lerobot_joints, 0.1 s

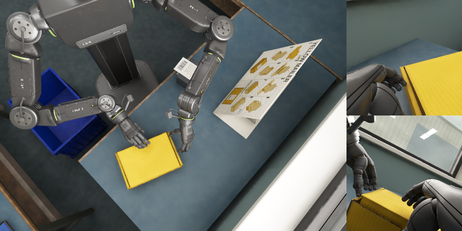R joints 48 36 -83 118 -19 -63 101, 509 -6 105, 49 38 -78, 85 0 53, 61, tips 12 2 104, 18 75 106, 3 76 105, -11 76 102, -22 75 92. L joints 63 46 -80 99 48 -42 78, 579 100 89, 0 -53 -85, -100 -6 4, 58, tips 13 -4 105, 18 -75 105, 3 -74 105, -11 -75 102, -23 -77 91. Torso joints 725. Base. Camera 704 26 1045, -24 11 -96, 41 91 1
{"right_j1.pos": 47.9, "right_j2.pos": 36.1, "right_j3.pos": -83.1, "right_j4.pos": 118.4, "right_j5.pos": -18.5, "right_j6.pos": -63.2, "right_j7.pos": 101.2, "right_grip.pos": 76, "right_thumb_x.pos": 12.5, "right_thumb_y.pos": 1.9, "right_thumb_z.pos": 104.3, "right_index_x.pos": 17.9, "right_index_y.pos": 75.4, "right_index_z.pos": 105.6, "right_middle_x.pos": 3.4, "right_middle_y.pos": 75.8, "right_middle_z.pos": 105.2, "right_ring_x.pos": -10.5, "right_ring_y.pos": 76.2, "right_ring_z.pos": 102.2, "right_little_x.pos": -22.3, "right_little_y.pos": 75.4, "right_little_z.pos": 91.5, "left_j1.pos": 62.8, "left_j2.pos": 45.5, "left_j3.pos": -80.0, "left_j4.pos": 98.5, "left_j5.pos": 48.3, "left_j6.pos": -41.7, "left_j7.pos": 78.4, "left_grip.pos": 72, "left_thumb_x.pos": 12.8, "left_thumb_y.pos": -3.7, "left_thumb_z.pos": 104.8, "left_index_x.pos": 17.9, "left_index_y.pos": -74.8, "left_index_z.pos": 105.2, "left_middle_x.pos": 3.1, "left_middle_y.pos": -74.4, "left_middle_z.pos": 105.1, "left_ring_x.pos": -10.7, "left_ring_y.pos": -74.8, "left_ring_z.pos": 102.1, "left_little_x.pos": -22.9, "left_little_y.pos": -76.5, "left_little_z.pos": 91.2, "t1.pos": 724.8, "forward.pos": 0.0, "left.pos": 0.0, "turn_left.pos": 0.0}

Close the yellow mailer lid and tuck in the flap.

{"right_j1.pos": 51.6, "right_j2.pos": 34.6, "right_j3.pos": -82.1, "right_j4.pos": 119.5, "right_j5.pos": -4.0, "right_j6.pos": -69.2, "right_j7.pos": 96.8, "right_grip.pos": 75, "right_thumb_x.pos": 12.8, "right_thumb_y.pos": 3.1, "right_thumb_z.pos": 104.6, "right_index_x.pos": 17.9, "right_index_y.pos": 75.5, "right_index_z.pos": 105.5, "right_middle_x.pos": 3.4, "right_middle_y.pos": 76.0, "right_middle_z.pos": 104.9, "right_ring_x.pos": -10.5, "right_ring_y.pos": 76.4, "right_ring_z.pos": 102.4, "right_little_x.pos": -22.7, "right_little_y.pos": 77.2, "right_little_z.pos": 90.7, "left_j1.pos": 62.7, "left_j2.pos": 45.5, "left_j3.pos": -80.0, "left_j4.pos": 98.4, "left_j5.pos": 48.2, "left_j6.pos": -41.5, "left_j7.pos": 78.4, "left_grip.pos": 72, "left_thumb_x.pos": 12.9, "left_thumb_y.pos": -3.9, "left_thumb_z.pos": 104.7, "left_index_x.pos": 17.8, "left_index_y.pos": -74.9, "left_index_z.pos": 105.2, "left_middle_x.pos": 3.2, "left_middle_y.pos": -74.6, "left_middle_z.pos": 105.1, "left_ring_x.pos": -10.7, "left_ring_y.pos": -74.6, "left_ring_z.pos": 102.1, "left_little_x.pos": -22.9, "left_little_y.pos": -76.7, "left_little_z.pos": 91.4, "t1.pos": 725.8, "forward.pos": 0.0, "left.pos": -0.1, "turn_left.pos": 0.0}
